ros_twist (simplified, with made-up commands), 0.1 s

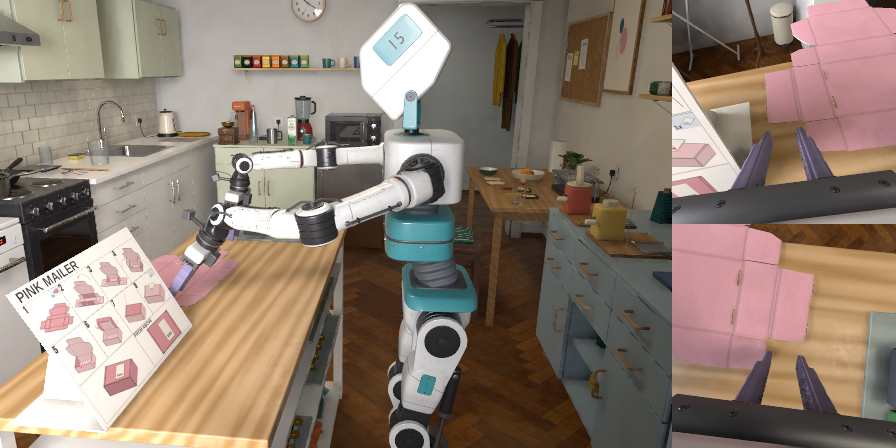R 664 -227 80, 18 -2 -98, -10 -99 0, 40. L 694 246 74, 58 -6 -81, -10 -99 1, 40. Base. Camera 163 1542 640, 8 -96 -28, -100 -8 0

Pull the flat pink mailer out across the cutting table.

right_twist: {linear: {x: -0.005, y: 0.000, z: -0.084}, angular: {x: 0.00, y: 0.00, z: 0.00}}
right_gripper: {position: 0.040}
left_twist: {linear: {x: 0.030, y: -0.015, z: -0.079}, angular: {x: 0.00, y: 0.00, z: 0.00}}
left_gripper: {position: 0.040}
cmd_vel: {linear: {x: 0.000, y: 0.000}, angular: {z: 0.00}}
